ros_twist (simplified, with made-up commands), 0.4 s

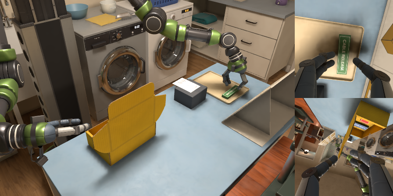R 583 -190 255, -3 93 -36, -89 -19 -41, 30, tips 0 -24 146, 12 23 147, -12 23 147. L 600 621 56, -1 11 -99, 100 6 0, 44, tips 0 31 145, 12 -29 147, -12 -30 146. Base. Camera 1108 -376 737, -62 52 -59, 65 76 -1

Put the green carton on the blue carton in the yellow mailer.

right_twist: {linear: {x: 0.000, y: 0.000, z: 0.000}, angular: {x: 0.00, y: 0.00, z: 0.00}}
right_gripper: {position: 0.030}
right_thumb: {thumb_x: 0.000, thumb_y: 0.000, thumb_z: 0.000}
right_index: {index_x: 0.000, index_y: 0.000, index_z: 0.000}
right_middle: {middle_x: 0.000, middle_y: 0.000, middle_z: 0.000}
left_twist: {linear: {x: -0.001, y: 0.001, z: -0.067}, angular: {x: 0.00, y: 0.00, z: 0.00}}
left_gripper: {position: 0.044}
left_thumb: {thumb_x: 0.000, thumb_y: 0.000, thumb_z: 0.000}
left_index: {index_x: 0.000, index_y: 0.000, index_z: 0.000}
left_middle: {middle_x: 0.000, middle_y: 0.000, middle_z: 0.000}
cmd_vel: {linear: {x: 0.000, y: 0.000}, angular: {z: 0.000}}
